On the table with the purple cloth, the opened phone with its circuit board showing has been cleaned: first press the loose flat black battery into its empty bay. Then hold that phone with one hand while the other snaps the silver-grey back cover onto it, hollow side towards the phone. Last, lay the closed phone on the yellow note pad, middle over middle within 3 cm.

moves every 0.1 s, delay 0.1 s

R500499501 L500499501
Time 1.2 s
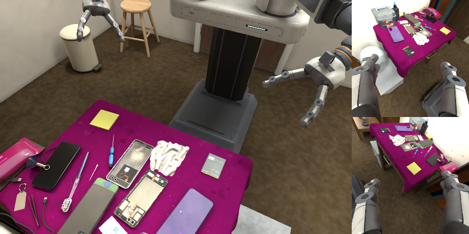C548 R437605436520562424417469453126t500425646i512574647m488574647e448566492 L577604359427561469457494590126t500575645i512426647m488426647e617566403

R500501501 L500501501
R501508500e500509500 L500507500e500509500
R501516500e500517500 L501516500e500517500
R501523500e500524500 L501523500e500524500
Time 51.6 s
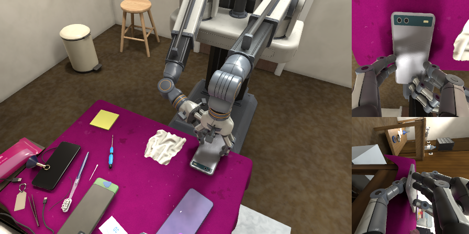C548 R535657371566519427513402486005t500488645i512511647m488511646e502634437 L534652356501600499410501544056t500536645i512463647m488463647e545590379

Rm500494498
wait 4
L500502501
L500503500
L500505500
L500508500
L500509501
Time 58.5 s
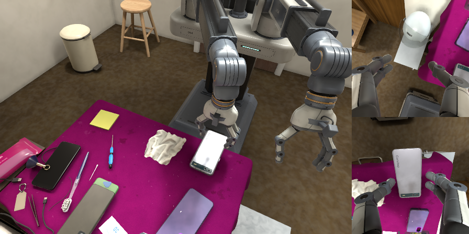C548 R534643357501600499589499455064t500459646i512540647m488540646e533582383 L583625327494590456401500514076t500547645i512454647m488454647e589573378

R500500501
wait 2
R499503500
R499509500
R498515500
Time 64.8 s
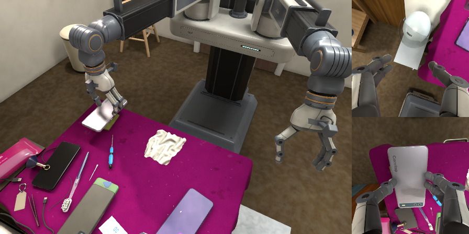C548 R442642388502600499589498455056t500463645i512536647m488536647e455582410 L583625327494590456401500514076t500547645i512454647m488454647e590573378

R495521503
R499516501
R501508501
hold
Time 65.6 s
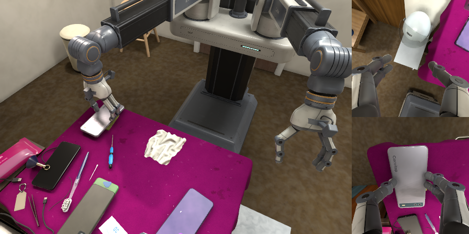C548 R441650388501600499589498455056t500463645i512536647m488537647e454588410 L583625327494590456401500514076t500547645i512454647m488454647e589573378

hold
R501498501
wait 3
R500502501
R500505501
R500504501
hold
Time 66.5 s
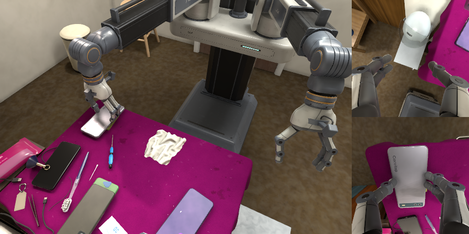C548 R441651388501600499589498455056t500464645i512537647m488537647e454589410 L583625327494590456401500514076t500547645i512454647m488454647e590573378

hold
Rt500516497i500489498m500487498
R500500501t500506499i500497499m500496499
R500499501t500494500i500506500m500506500
Rt500489500i500509500m500509500
R501498501t500487500i500511500m500511500
R501497501t500489500i500506500m500507500
R500495501t500495500m500502500
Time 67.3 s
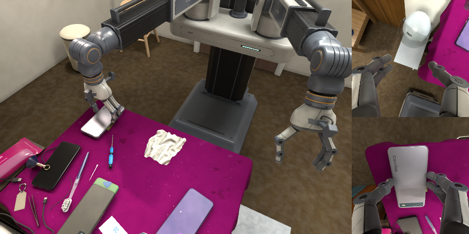C548 R441651388501600499589498455071t500455645i512544647m488544647e454589410 L583625327494590456401500514076t500547645i512454647m488454647e590573378

R500492501t500500501
R500489501t500502500
R500485501t500502500
R500478501
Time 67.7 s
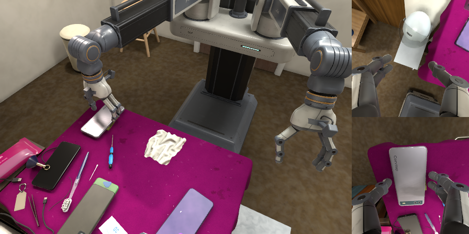C548 R441649389501600499589498455077t500452646i512546647m488546647e454587410 L583625327494590456401500514076t500547645i512454647m488454647e590573378

R500471502499500501500
R499465506495502503500
R498463511491504506500
R497466515487506508500
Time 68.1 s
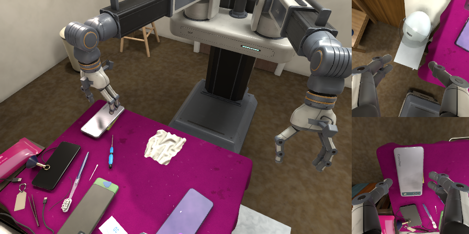C548 R440638389500600497589499455076t500453645i512546647m488546647e455578412 L583625327494590456401500514076t500547645i512454647m488454647e590573378

R496472516486507509500
R496475517485507509500
R496477516485506509500
R497481514487505507500
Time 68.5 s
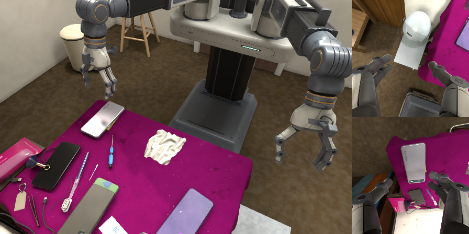C548 R438625396484596476584500446076t500453645i512546647m488546647e464570432 L583625327494590456401500514076t500547645i512454647m488454647e590573378

R498485510491504505500
R499491506495503503500
R499496503
hold
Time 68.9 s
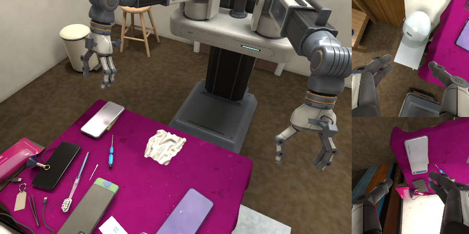C548 R438620399477591467581500442076t500453645i512546647m488546647e467568439 L583625327494590456401500514076t500547645i512454647m488454647e590573378

hold
hold
hold
hold
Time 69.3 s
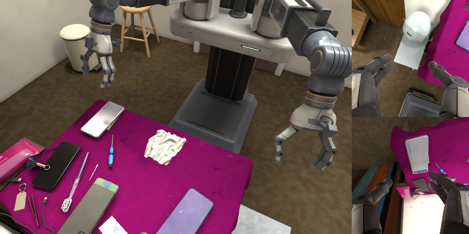C548 R437620399476591467581500441076t500453645i512546647m488546647e467568439 L583625327494590456401500514076t500547645i512454647m488454647e589573378

hold
hold
hold
hold
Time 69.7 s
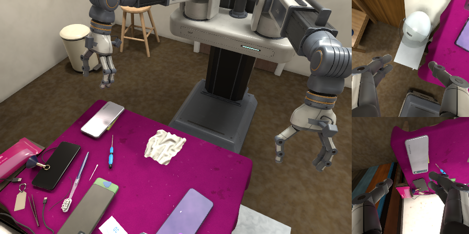C548 R437620399476591467581500441076t500453645i512546647m488546647e467569439 L583625327494590456401500514076t500547645i512454647m488454647e589573378

done
